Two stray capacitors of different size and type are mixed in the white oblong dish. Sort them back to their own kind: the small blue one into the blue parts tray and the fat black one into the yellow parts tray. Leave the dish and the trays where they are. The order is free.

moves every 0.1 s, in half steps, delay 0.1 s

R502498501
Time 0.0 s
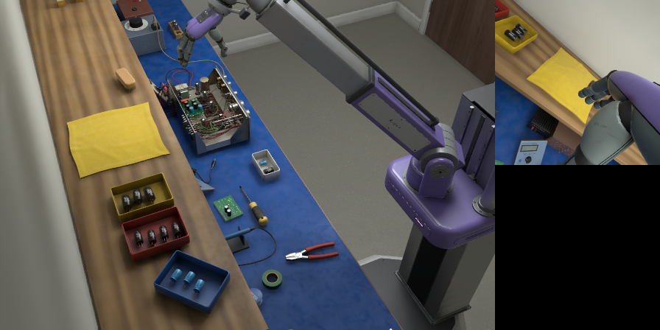C545 R464711559500600500408500461093t515490622i521603619m504605623r487605619l472601598e507678571

Rm500499500
Ri498500500m500485501r500493502l500498501
Ri496500500m500461494r500464501l501481507
Ri495500500m501443477r501442485l504457503
Rm502450466r503440464l509440482
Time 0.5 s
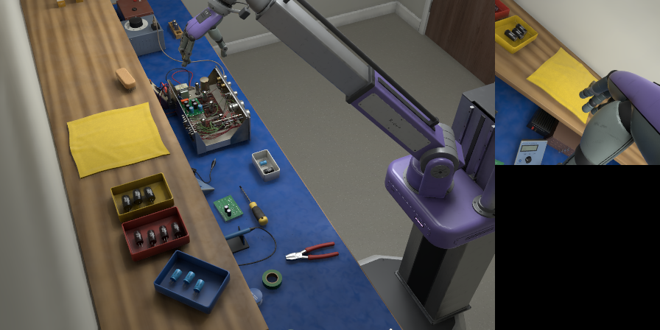C545 R464711559500600500408500461085t515490622i518603619m504577621r487582623l472590604e506678571

Rm502471471r504463462l509452467
Rm501489484r503485473
Rm501497494r501496488l502495487
Rr500498494l502499494
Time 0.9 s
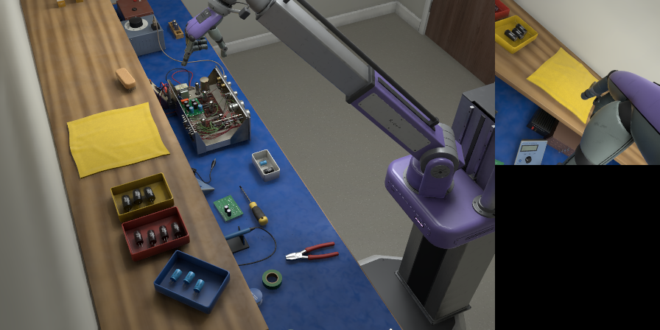C545 R464711559500600500408500461065t515490622i516603619m506537588r491532581l481533574e506678571

R507512504500496503500t500504500i499497501r500499497l501499497
R514532509502492507500t500508500i499494502
R520558516504486511500t500510500i500491503
R525580523507480514500t500511500i500490503
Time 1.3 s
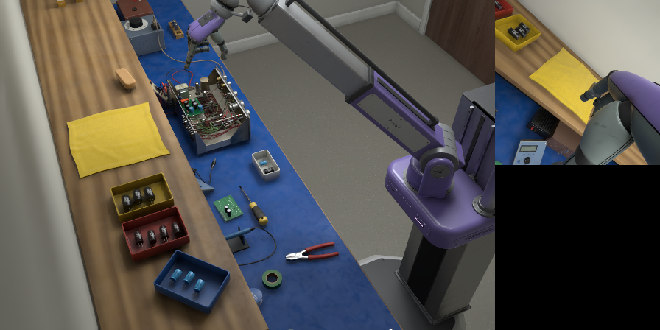C545 R465717561496600501410497457054t515497622i515597620m507537587r491531578l481532571e509684572

R531596528507476516500t500511500i500490502
R536606529509474518500t500511500i500490502
R537612530508472519500t500510500i500489501
R539612532508472519500t500507500i500489501
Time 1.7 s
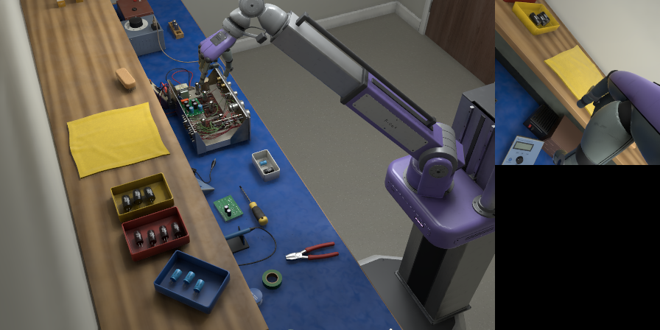C545 R471736566485599505419490442035t515511622i515584623m507537587r491531578l481532571e518704578

R537612533508472519500t500505500i500489500
R537614533509472518500t500504500i500490500
R537614533507470516500t500505500
R537612533507470516500t500507500i500495500
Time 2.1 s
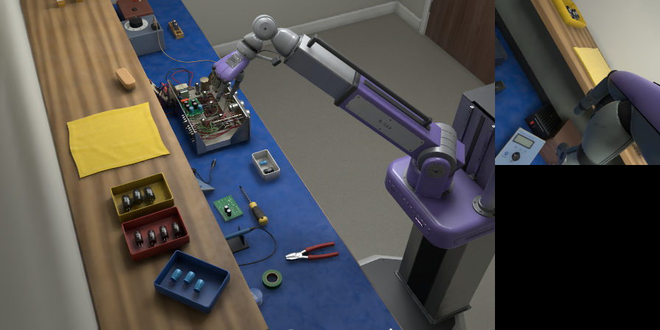C545 R476755571473596506431485429023t515516622i515573623m507537587r491531578l481532571e526721584

R539612535507470516500t500508500
R539612535507468514500t500508500
R540610536507466511500t501508498i501488498m500499498r500500498l501500499
R542610540506462508500t500501500i500499500m500500499r500500499l501500500
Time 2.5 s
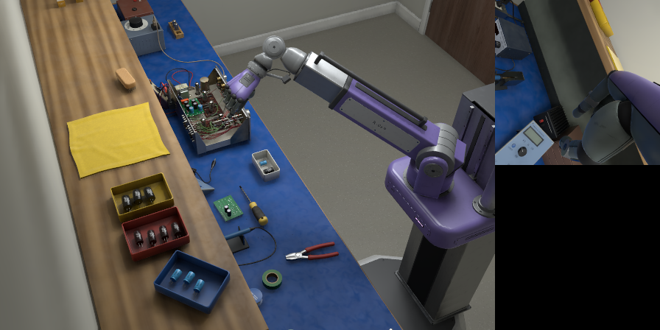C545 R483776578462593503448482416012t515525622i515569623m507537587r491531578l481532571e534742592

R544606541506462505500t500502500i500498500
R545602542504460501500t499499501i499506501m500500501
R545600542505458497500
R545598542505458497500
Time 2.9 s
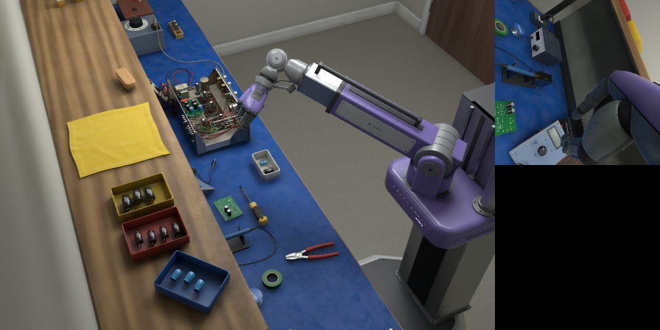C545 R492799586459591495475484405010t515527622i515568623m507536587r491531578l482532570e537763605

R544596544505458494500
R545594542505458494500
R544596541506458492500
R544598541506458492500
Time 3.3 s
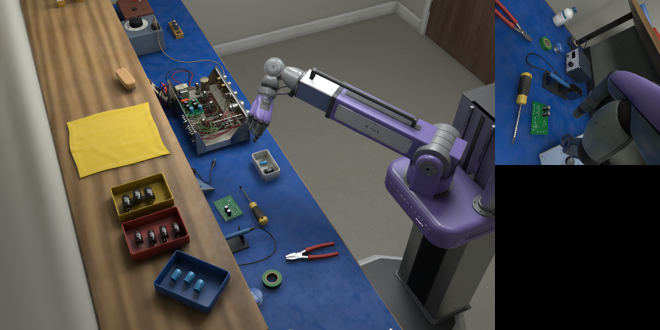C545 R500817594463592487501487401010t515527622i515569623m507536587r491531578l482532570e536777615

R542600540506458492500
R540602540506460492500
R535600534506464492500
R525592526506470492500
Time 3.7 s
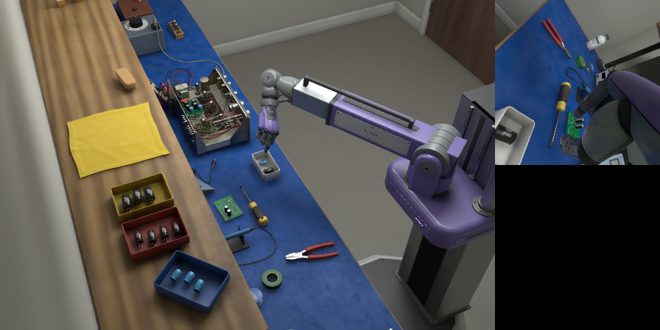C545 R507834600470594482524489403010t515527622i515569623m507536587r491531578l482532570e534788620

R517572517505478494500
R510554510504486495500
R506532505
R503514500501496498500
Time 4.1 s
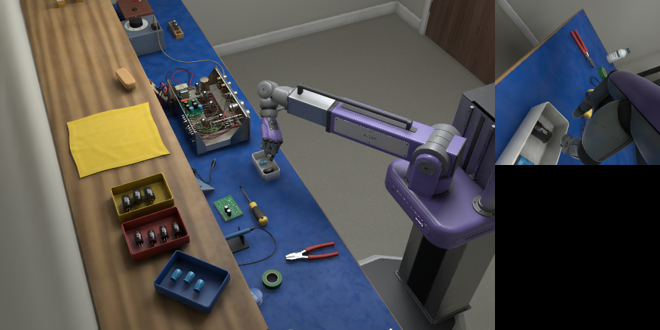C545 R510848603475595481536490407010t515527622i515569623m507536587r491531578l482532570e530801624

hold
hold
hold
hold
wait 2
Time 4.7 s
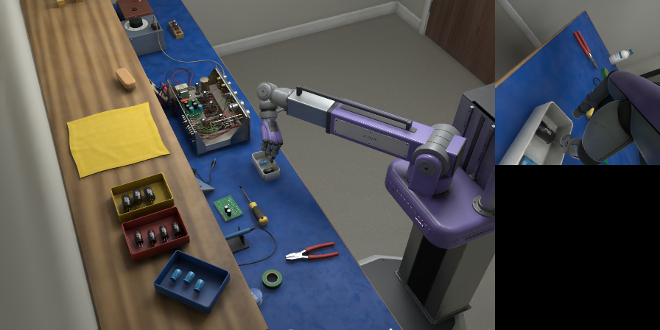C545 R511848603476595481537491408010t515527622i515569623m507536587r491531578l482532570e530801623

hold
R504510495501500498500
R504524493
R503538490503498497500
R502544491504498498500
R502546494
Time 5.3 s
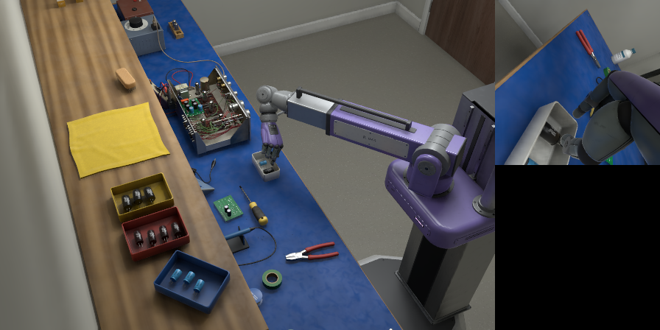C545 R511852602477595481537491408010t515527622i515569623m507536587r491531578l482532570e530804622

R501544498501500498500
R502540501
R500532500
R503524500
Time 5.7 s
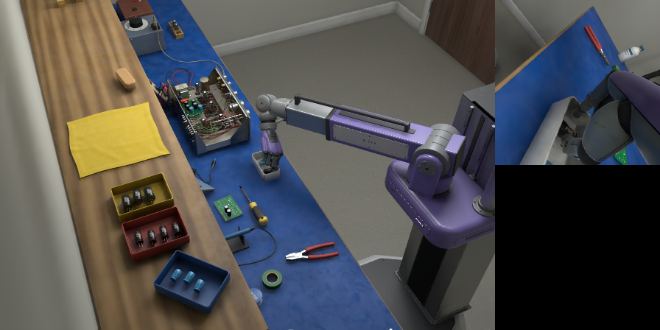C545 R511862602478596482538492408010t515527622i515569623m507536587r491531578l482532570e529812621

R501518498502500501500t500503500i500497500
R500512500506500499500t500506499i501494499
R500508500507500498500t501506498i501494499m500500499
R500504500t501509497i501491498m500499496r500499496l501500497
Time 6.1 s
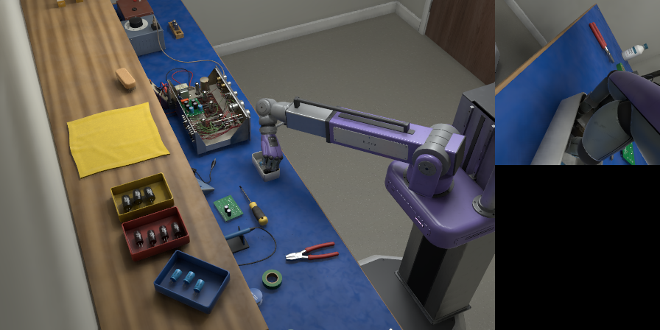C545 R511865602478596484538493408005t514530622i516565622m507536587r491531578l482532570e529814621

R501504498503500500500t502513496i502487498m500498496l502499496
Rm500498496r500499496
Rm500498496r500499496l502500496
Rm500498496r500499496l501499496
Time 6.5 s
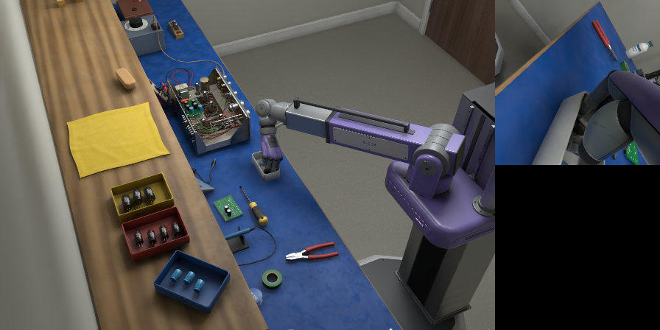C545 R511865602479597486538495408002t514531621i516563622m507534582r492530574l483531566e529814620

R500496500t503512496m500499496r500499496l501499496
R500486500m500499496r500499496l501499496
R500466500t503513496m500499496r500499496l501500497
R500440500t502509498i500494499m500499496r500499496l501500497
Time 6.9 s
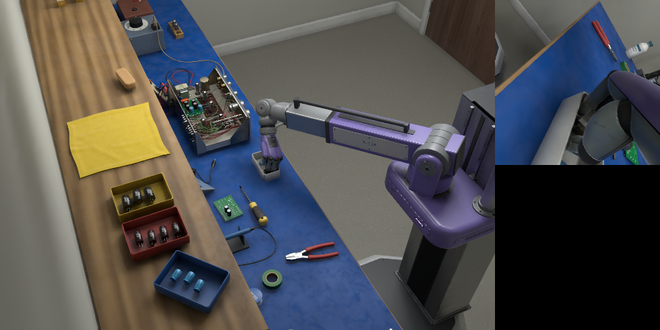C545 R511865602479597486538495407001t515531621i516562622m507533578r492529570l483530561e529813620

R496418492497504500500t501505499i499498500m500499496r500500496l500501498
R491400480494514501500t501506498i500497499m500500498l500501500
R482392462492522501500t501508497i501495499m500501498
R475392446490530502500t501509497i501492498m500501498r500500497l501500500
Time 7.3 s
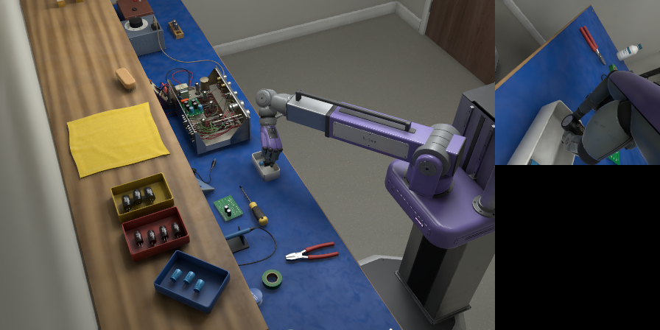C545 R510851601478596485535494406002t515531622i516564622m507532574r492529567l483531558e530802619

R469398433487536503500i501490498m500500498
R466402425486540504500t501510497i502489498m500500498l501500499
R464404421486540504500t501511496i502488497r500500497
R461404419485540503500
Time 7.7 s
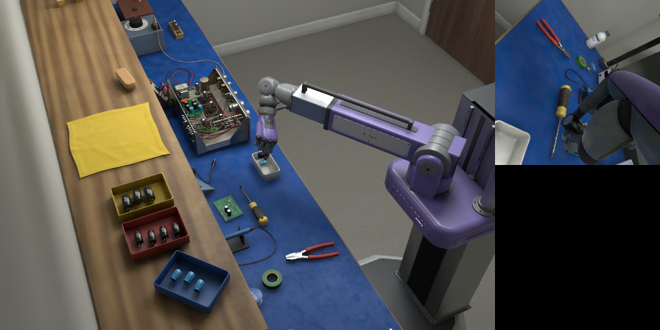C545 R504830588473595484511487401001t516532621i516563622m507532571r492529565l483531557e533785609

R461406419485540503500m500500499
R462408417485542503500
R462408417485542503500
R462408417484540500500
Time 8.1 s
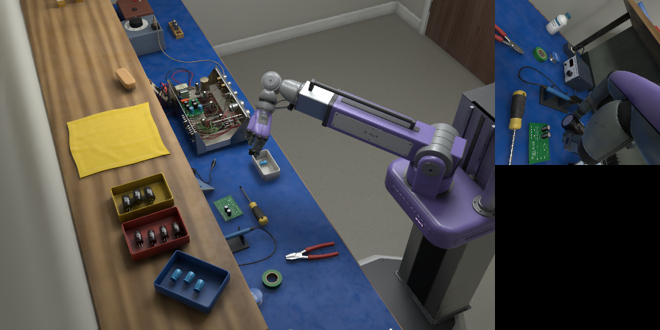C545 R497814575469594484489480403001t516532621i516563622m507533570r492528564l483531557e535776600

R461404419484538497500
R462404420485538496500
R464402421484538494500
R464402421484536494500
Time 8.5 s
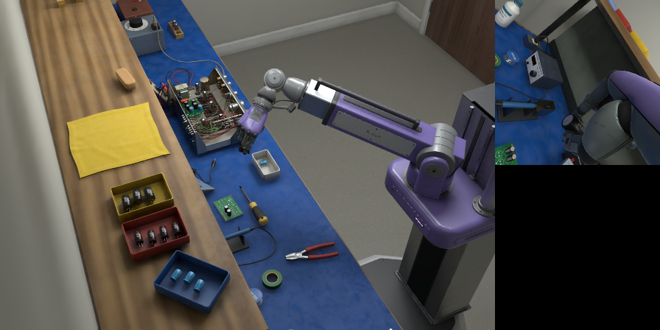C545 R489795558467593485462472412001t516532621i516563622m507533570r492528564l483531557e536761583

R464402421484534492500
R464402424484534492500
R464402424485536490500
R464402427485534490500
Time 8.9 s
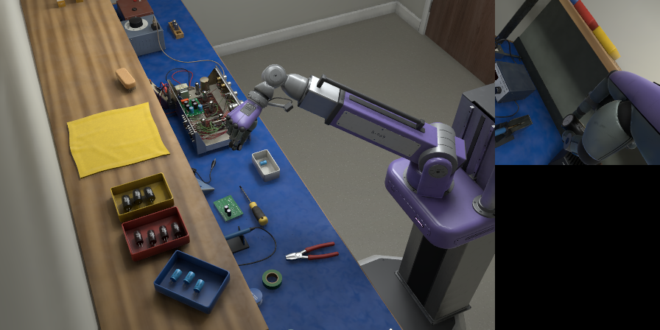C545 R483779545469593483444467424001t516531621i516563622m507533570r492528564l483531557e534750573

R464402424485534490500
R464402424484534492500
R461404421484534492500
R460408423483534489500
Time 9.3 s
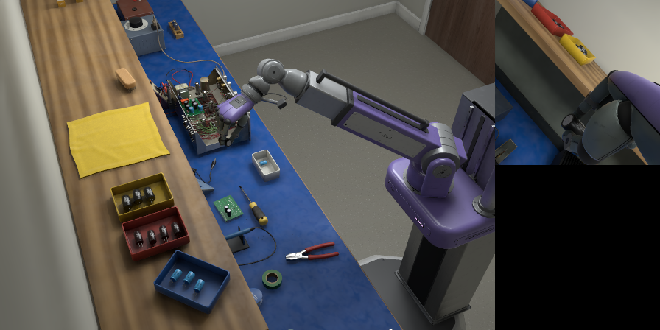C545 R476761531471594481426466441001t515531621i516563622m507533570r492528564l483531557e531735559

R455412419483536489500
R451418418483536489500
R445430413485536487500
R437442410485536487500
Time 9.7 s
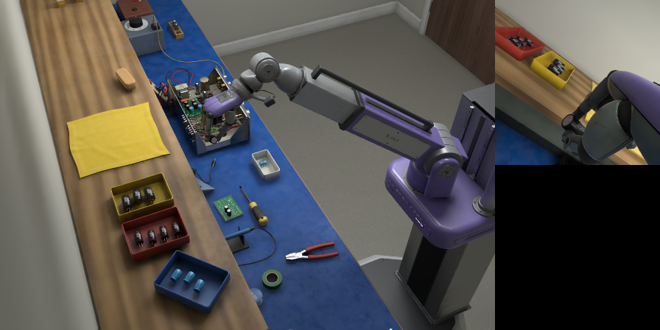C545 R468745516474594478413467464001t515531621i516563622m507533570r492528564l483531557e525721542

R430458406483536486500
R425474405483538486500
R421490404483538486500
R421502404485538487500t500511497
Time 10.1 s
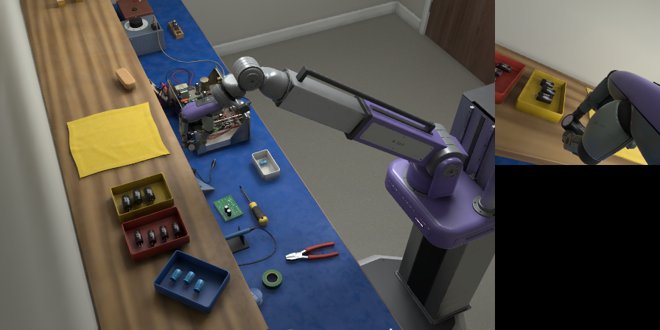C545 R455736498478594474404474488001t515531621i516563622m507533570r492528564l483531557e513711523

R426514414486534489500
R436528427486530489500
R452536445489524491500
R469538465492518494500
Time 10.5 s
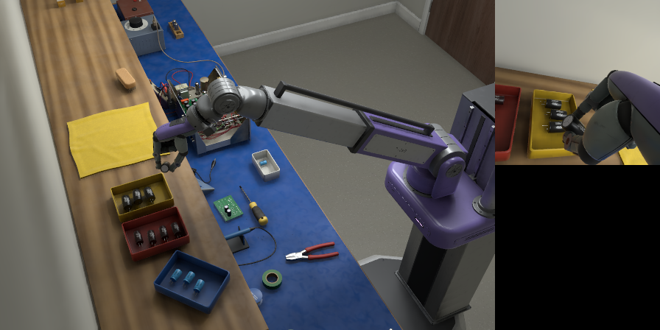C545 R440739480480593469402484514001t514531622i516563622m507533570r492528564l483531557e497711501

R486526483
R495514496498504499500t501508498i501493499
Rt501504499i500497500m500500501r499501499l500500501
Ri500496499m500500503r499501500l500500503
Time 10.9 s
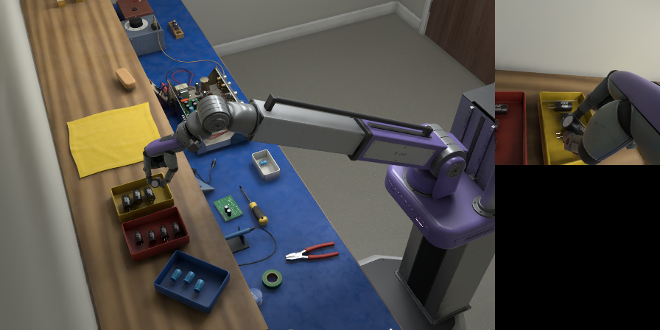C545 R437744476480593468403486521001t514531622i516563622m507533570r492529564l483531557e495714498

Rr499501501
Rm500500503l501500504
hold
R503496505
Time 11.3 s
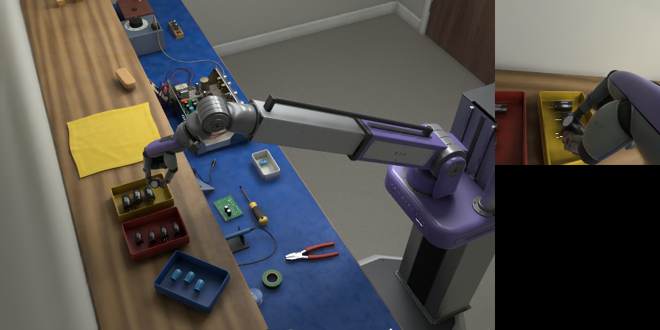C545 R437744476480593468403486521002t515531622i516564622m507533574r492529567l483531559e495714498

Rm500500501r500500499
R503496505
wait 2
R506498502498506499500
R507502501497512500500
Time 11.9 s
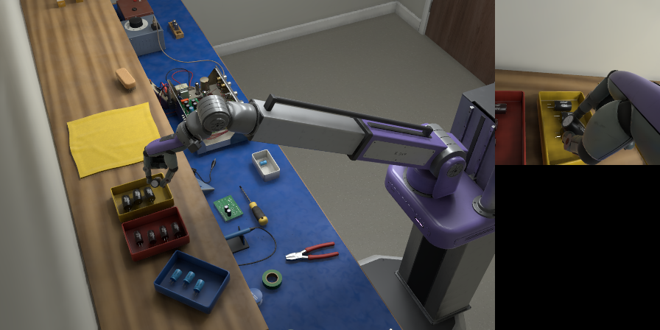C545 R437744476480593468403486521002t515531622i516564622m507533575r492529567l483531560e495714498

R508508499496516499500
R507516501496518499500
R506522502496520499500
R506526502497518500500
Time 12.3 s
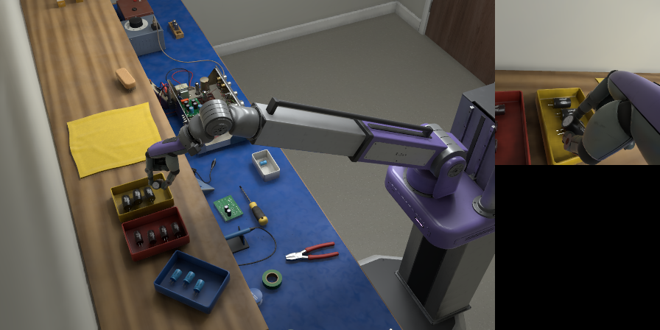C545 R438745476478592468405488530002t515531622i516564622m507533575r492529567l483531560e497715496

R504530501497512500500
R504530501t500503499i500497499r500500499
R502524501500502500500t500501500i500499500r500500499l500500501
R503516503t500499500i500501500r499500500l500500499
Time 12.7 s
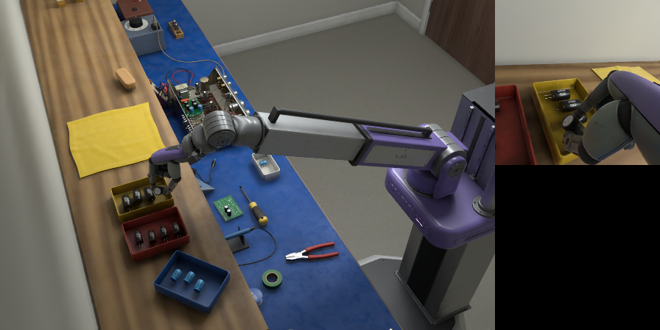C545 R438752476475591468408488538002t515531622i516564622m507533575r492529567l483531560e498722493

Rr499500500l500500499
R502502504t500499500i500501500r500500499l501500500
Rt500499500i500501500r501500500l501500501
Rt500499500i500502500
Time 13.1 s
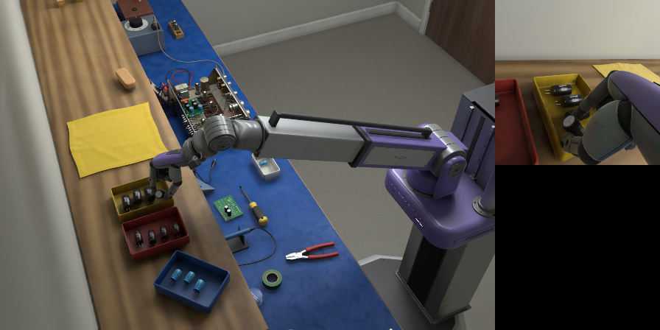C545 R438753476475592469408488538004t515529622i516565622m507533575r492529567l483530559e498723493

Rt500498500m500500501r500500501l500500502
Rt501496500i500503500m500500505r499500504l500500504
Ri499502500r499500504l500500504
Rt500497500i499500500m500501503l500500504
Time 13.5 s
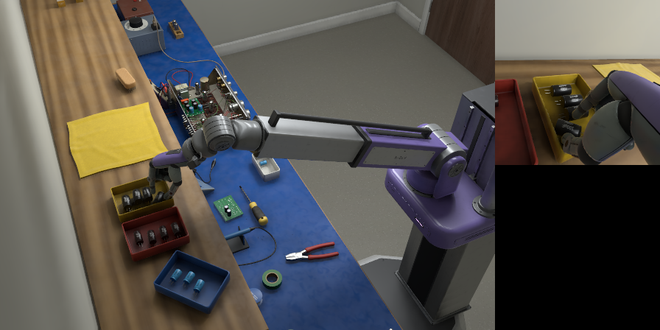C545 R438754476475592469408488538007t515528622i516567622m507533577r492529569l483530561e498723493

Rm500501502r500501502
Rt499498500i500499500l500501502
Rm500501502
hold
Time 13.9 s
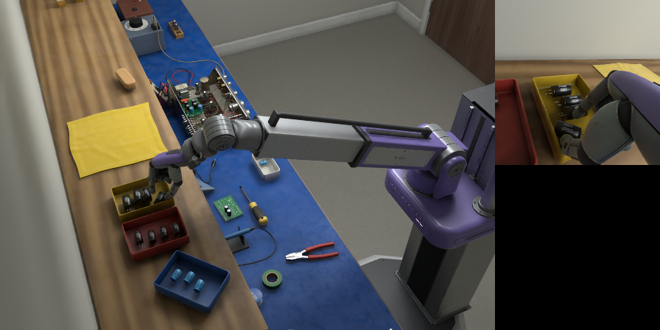C545 R438753476475592469408488538009t515526622i515567622m507534580r492530573l482530565e498723493

hold
hold
hold
hold
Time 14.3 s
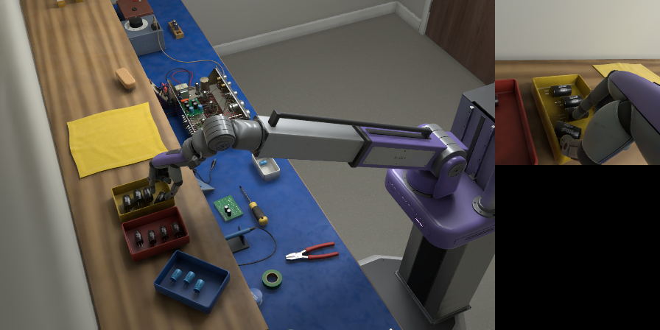C545 R438753476475592469408488538010t515525622i515567622m507534582r492530573l482531565e498723493

hold
Rt499499501
hold
hold
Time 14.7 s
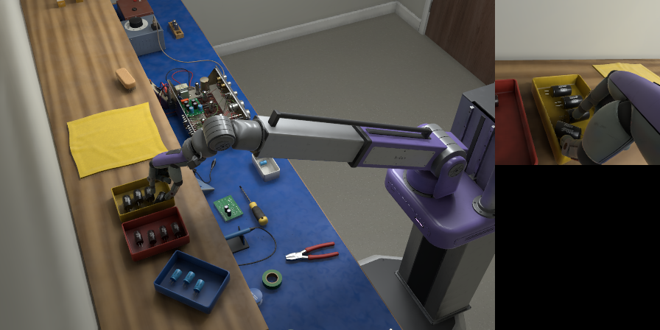C545 R438753476475592469408488538010t515525622i515567622m507534582r492530573l482531565e498723493

hold
Rt499499500
hold
hold
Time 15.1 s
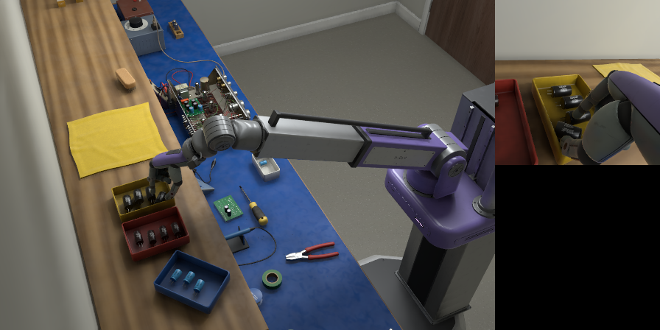C545 R438753476475592469408488538011t515525622i515567622m507534582r492530573l482531565e498723493

hold
hold
Rt500500499
hold
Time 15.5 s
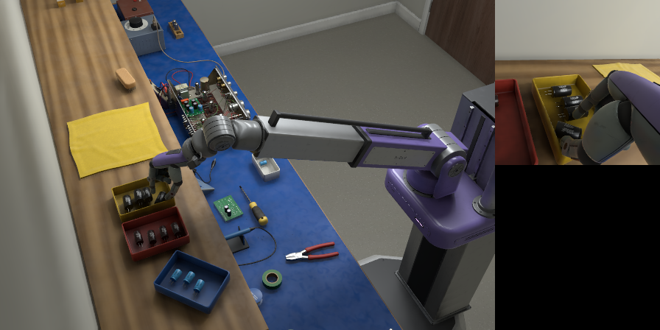C545 R438753476475592469408488538011t515525622i515567622m507534582r492530573l482531565e498723493

hold
hold
hold
hold
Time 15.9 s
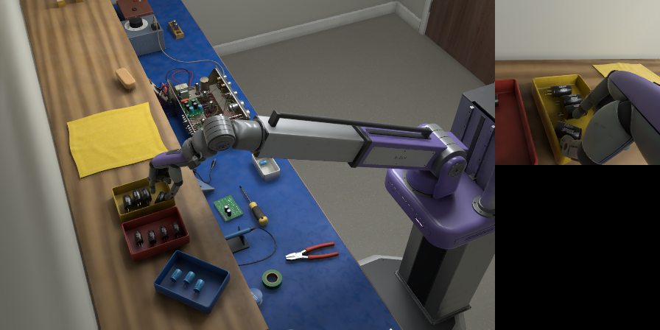C545 R438754476475592469408488538011t515525621i515567622m507534582r492530573l482531565e498723493

hold
hold
hold
hold
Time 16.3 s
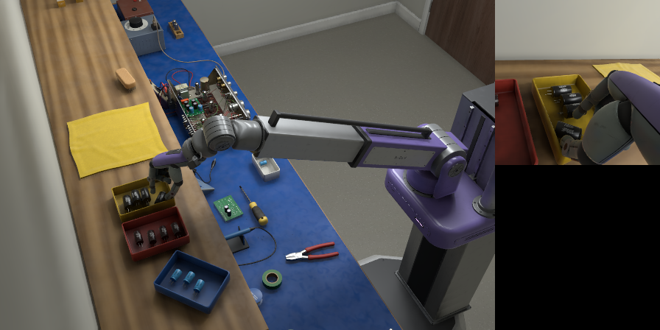C545 R438754476475592469408488538011t515525621i515567622m507534582r492530573l482531565e498723493

hold
hold
hold
hold
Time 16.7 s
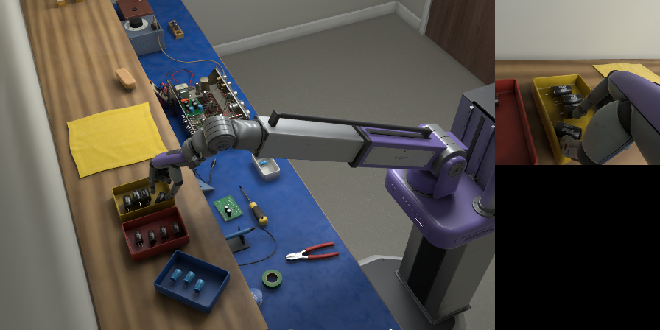C545 R438754476475592469408488538011t515525621i515567622m507534582r492530573l482531565e498723493

hold
hold
hold
hold
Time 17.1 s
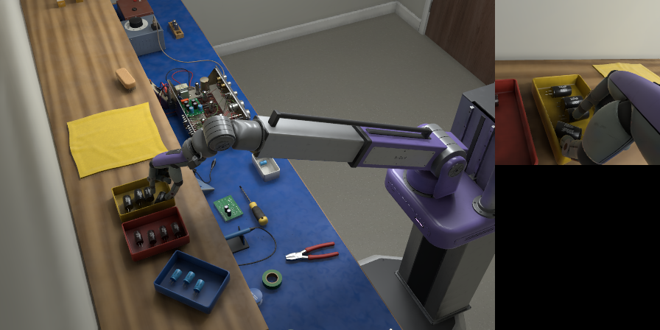C545 R438754476475592469408488538011t515525621i515567622m507534582r492530573l482531565e498723493

hold
hold
hold
hold
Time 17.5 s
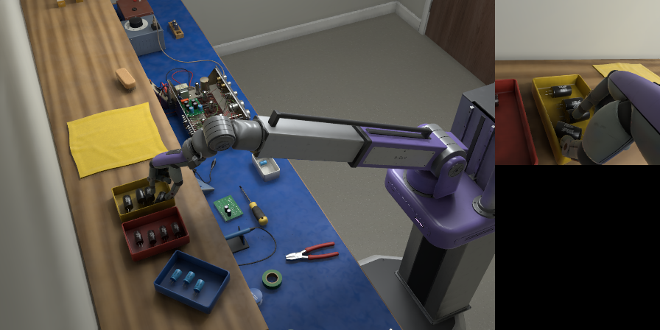C545 R438754476475592469408488538011t515525621i515567622m507534582r492530573l482531565e498723493

hold
hold
hold
hold
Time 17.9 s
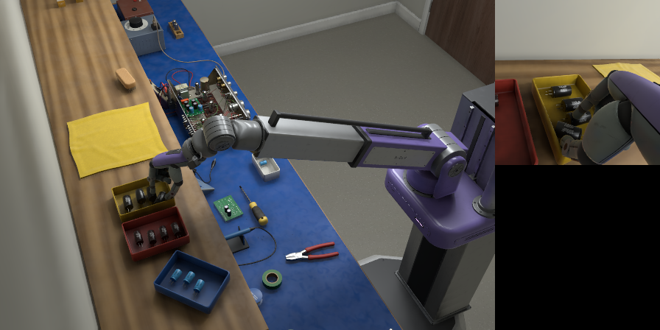C545 R438754476475592469408488538011t515525621i515567622m507534582r492530573l482531565e498723493

hold
R503496503
R502486504
R502470507
R506448515500502500500i500501501m499501503r500500502l500501502
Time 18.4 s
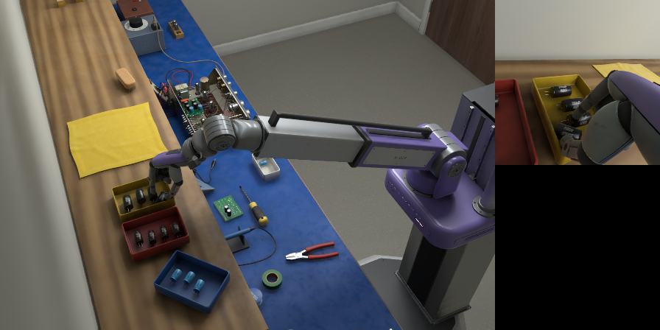C545 R438752476475592469408488538011t515525621i515567622m507534582r492530573l482531565e498721493

R514434527501504498500i500502501r500501503
R532430549503508497500m500501503l500501502
R550436572504512495500t500501501i500499500m500501503r500501503l500501504
R563450590505516497500t500504501i500497500
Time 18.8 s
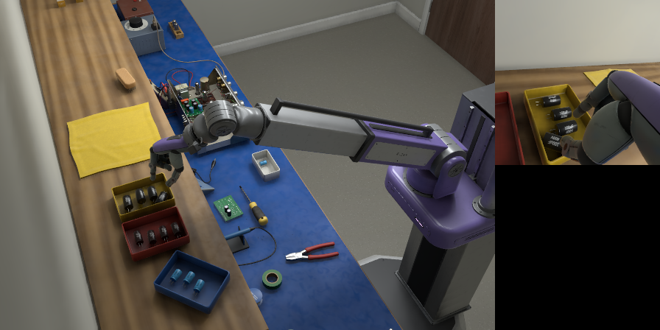C545 R441741482475592470409489541012t515525621i515569623m506535585r492531576l482532567e502710498

R570466601507518495500
R570484604507518495500t501504499i501494499r500500499
R572498605505516494500t500502500i500499500r499500500
R567516607505516494500t500501500
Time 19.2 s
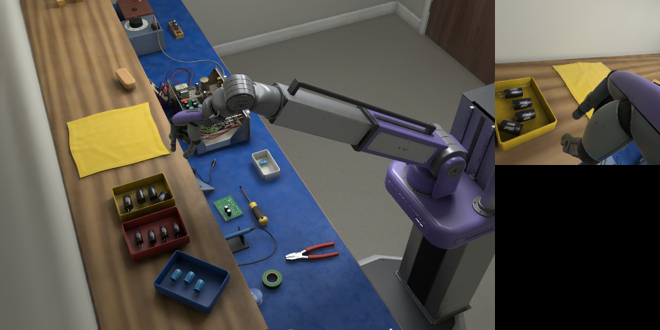C545 R454736500475594476414490550005t515529622i516564622m506536587r492532578l482532570e513707510

R563532606506516492500
R556550603506518492500
R551562596506518492500
R545572591506516492500
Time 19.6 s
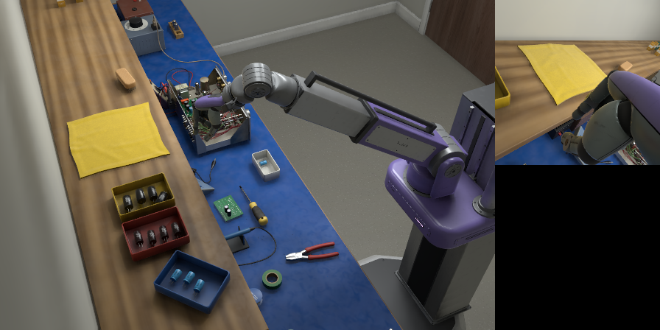C545 R464741517476595481419491558006t515529622i515566623m506536587r491532578l481532570e520711519

R540578590505516491500
R539582589505516491500
R539584589504516493500
R538586586506514492500
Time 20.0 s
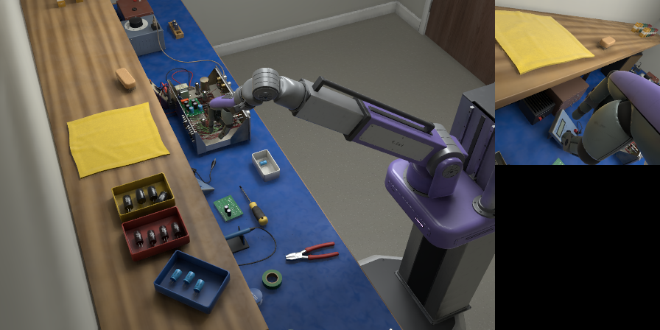C545 R472757536479597487426493566006t515529622i515566623m506536587r491532578l481532570e528726532

R537584584506514492500
R535584583506514492500
R535584583504516493500
R535584583504516493500
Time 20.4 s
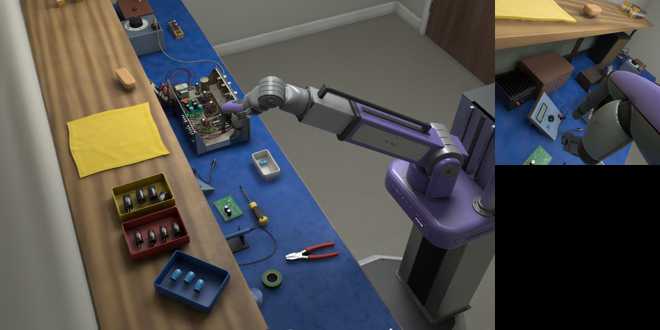C545 R478771550482598491431494572006t515529622i515566623m506536587r491532578l481532570e531737539

R535584583505516494500
R535584583505514494500
R535586583505514494500
R534584582504514493500
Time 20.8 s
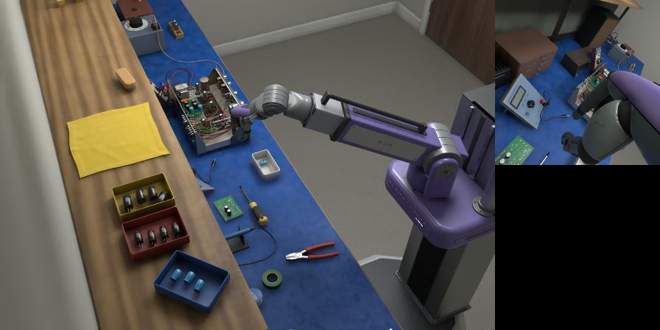C545 R485788565485599495438495578006t515529622i515566623m506536587r491532578l481532570e535750549

R534586582505516491500
R534586582506516492500
R535588580505514494500
R535588580505514494500
